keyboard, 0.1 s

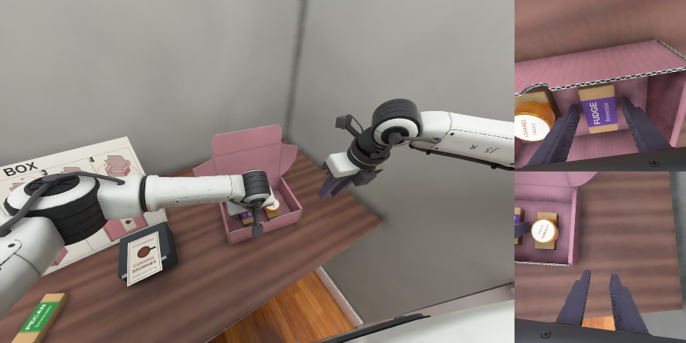R 207 388 323, -8 97 23, 97 2 26, 30. L -37 519 344, -13 93 36, -95 0 -33, 65. Base. Head -13 43. Camera 540, 0 68 73, 100 0 0

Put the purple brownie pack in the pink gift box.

L> x1
